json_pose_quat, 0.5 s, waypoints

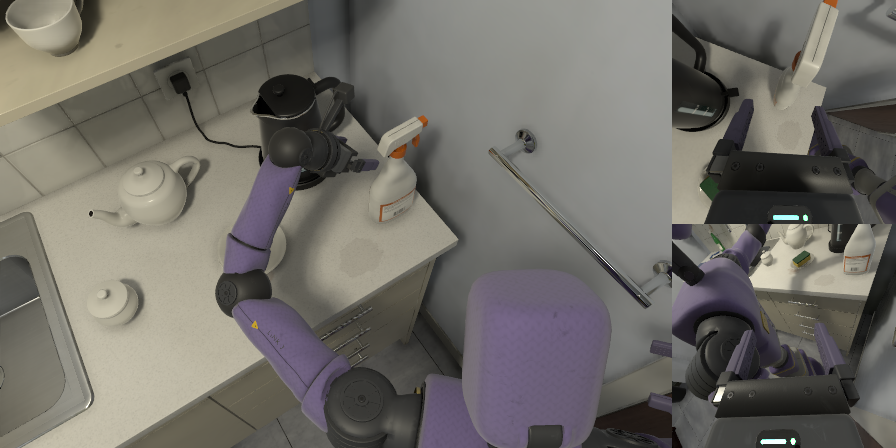R 161 -190 309, 15 94 -29, 94 -23 -24, 68. L 462 258 254, 60 -42 -68, -53 -85 5, 68. Camera -55 146 925, 48 15 -87, 23 -97 -4
{"right": {"position": [0.161, -0.190, 0.309], "rotation": [0.441, -0.673, -0.440, -0.400], "gripper": 0.068}, "left": {"position": [0.462, 0.258, 0.254], "rotation": [0.134, 0.884, -0.243, 0.375], "gripper": 0.068}}

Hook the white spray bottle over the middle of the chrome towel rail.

{"right": {"position": [0.161, -0.191, 0.309], "rotation": [0.441, -0.672, -0.440, -0.400]}, "left": {"position": [0.505, 0.201, 0.288], "rotation": [0.176, 0.820, -0.341, 0.425]}}
